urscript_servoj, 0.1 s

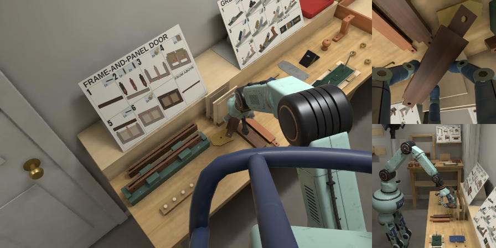R joints 4 36 99 -2 15 -49, 627 -50 973, 44 -5 -90, 62 74 26, 48, tips 0 -33 147, 27 17 147, -27 17 147. Torso joints 322. Base. Camera 26 263 1890, 56 -11 -82, -32 -94 -10
servoj([0.0741, 0.6245, 1.7340, -0.0400, 0.2560, -0.8621])
rq_move(168)
set_thumb([0.000, -0.033, 0.147])
set_index([0.027, 0.017, 0.147])
set_middle([-0.027, 0.017, 0.147])
set_torso([0.322])
set_base([0.000, 0.000, 0.0000])

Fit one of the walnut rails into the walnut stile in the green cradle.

servoj([0.0184, 0.5584, 1.8750, 0.0437, 0.0516, -0.5401])
rq_move(195)
set_thumb([0.000, -0.019, 0.142])
set_index([0.022, 0.007, 0.144])
set_middle([-0.021, 0.007, 0.144])
